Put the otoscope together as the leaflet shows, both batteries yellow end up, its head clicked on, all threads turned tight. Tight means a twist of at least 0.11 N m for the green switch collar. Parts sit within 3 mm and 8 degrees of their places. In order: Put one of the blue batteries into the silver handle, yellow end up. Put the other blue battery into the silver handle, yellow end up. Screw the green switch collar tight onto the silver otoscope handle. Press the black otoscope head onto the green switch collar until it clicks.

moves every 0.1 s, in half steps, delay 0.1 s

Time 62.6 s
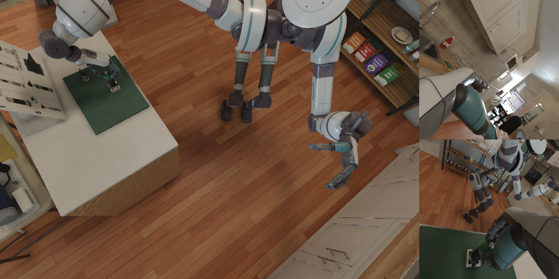C570 R402733410500600501600500510030t522533653i530583655m506583654e455645468 L620678293404505472473510596119t521513652i530370654m506370654e695779382

R500500502496604500500
R500500502496604500500
R500500502496606500500
R500498502496606500500
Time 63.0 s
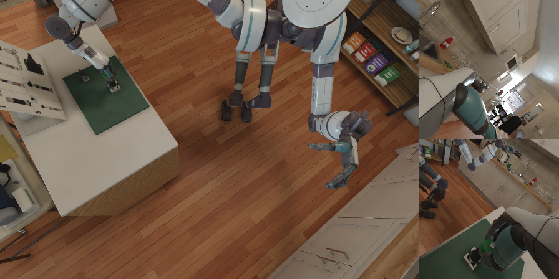C570 R402733410500600501580501440030t521533653i530583655m506583654e460637479 L621678293404505472473510596119t521513652i530370654m506370654e695779382

R500498502496596500500
R498498502498578502500
R498500502498552502500
R498500500498524502500t507514497i499491497
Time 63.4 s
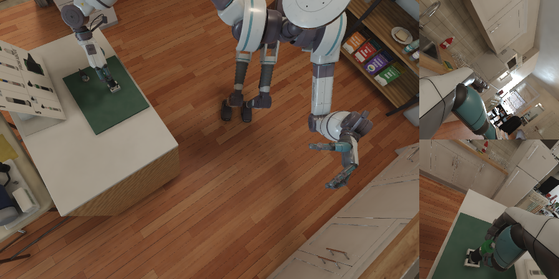C570 R402733410501600501530501405029t517533652i531582655m506584655e470624486 L621678293404505472473510596119t521513652i530370654m506370654e695780382

Rt509514497i499492498
R498500500t510513498
hold
Rt505507499i499496499m500497499
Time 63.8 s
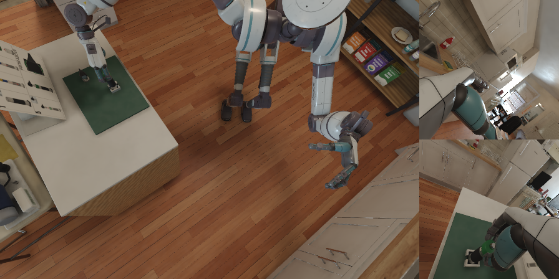C570 R402733410500600500525500403030t518533653i531581654m506585655e471622487 L620678293404505472473510596119t521513652i530370654m506370654e695779382

R498500500500504500500t499500500i500500499m500499500
Ri500501500m500501500
Rt499499500
Ri500501500m500501499
Rt500499500i500501500m500501500
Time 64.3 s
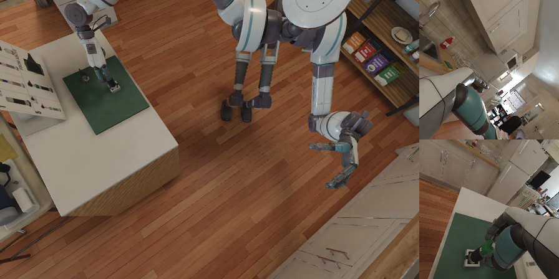C570 R402733410500600500524500403033t516531653i531583654m506587655e472622487 L620678293404505472473510596119t521513652i530370654m506370654e695779382

Rt501495500i500506500m500505500
Rt503492500i499510500m500506500
Rt504494500i499510500
Rt504497500i499504500m500501499
Ri500499500
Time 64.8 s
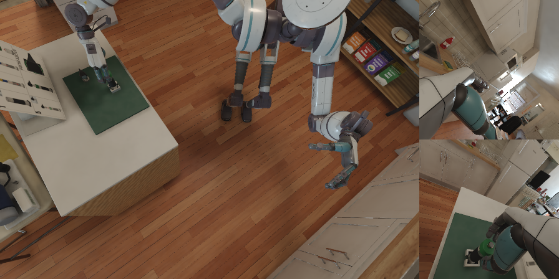C570 R402733410500600500523500403048t519524653i530593654m506593655e472622487 L620678293404505472473510596119t521513652i530370654m506370654e695779382

Ri500498500m500499500
hold
hold
R500492500t501496500i500503500m500504500
R500484500
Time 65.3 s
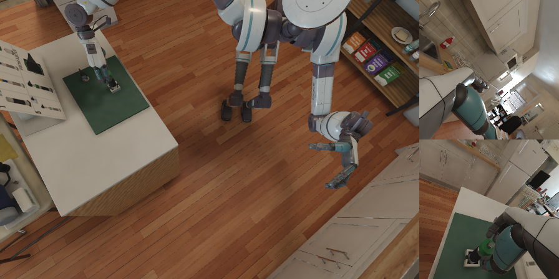C570 R402733410500600500523500403047t521524653i530592654m506592655e472622487 L620678293404505472473510596119t521513652i530370654m506370654e695779382

R498472502500502498500m500503500
R494466504498504496500
R482470507496510492500
R469482512495518486500
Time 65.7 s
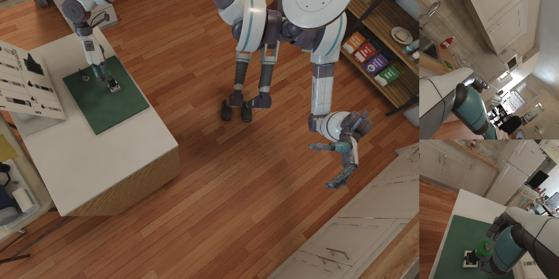C570 R401728410501600500522499402054t522521653i530595654m506595654e473620487 L621678293404505472473510596119t521513652i530370654m506370654e695779382

R459494516493524482500
R453500517491526479500
R453506519489526477500
R453508519491528477500
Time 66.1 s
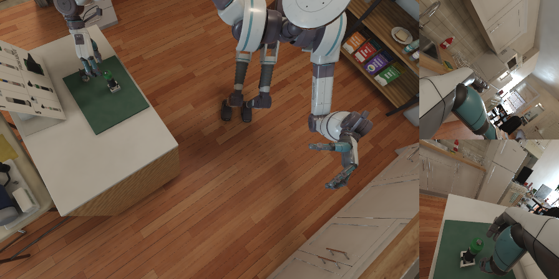C570 R394726413513599494506493400054t522521653i530595654m506595654e470624488 L620678293404505472473510596119t521513652i530370654m506370654e695779382

R453510517491528479500
R455512517491528479500
R457514519491528479500
R457516519491528479500
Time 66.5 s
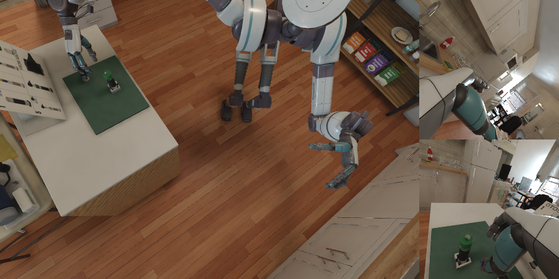C570 R385727416527595483485487402054t522521653i530595654m506595654e464632489 L621678293404505472473510596119t521513652i530370654m506370654e695779382

R455518517491528479500
R457520517491528477500
R459522518491528477500
R461524518491528479500
